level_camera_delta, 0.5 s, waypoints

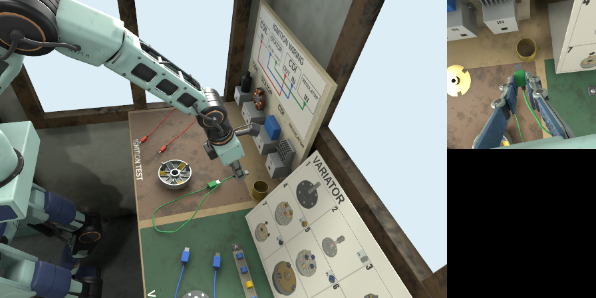R 102 676 559, 34 93 16, 40 1 -92, 17. Base. Camera 796, 6 72 69, 100 -9 0

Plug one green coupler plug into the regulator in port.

R559525547499516500483 B500500500
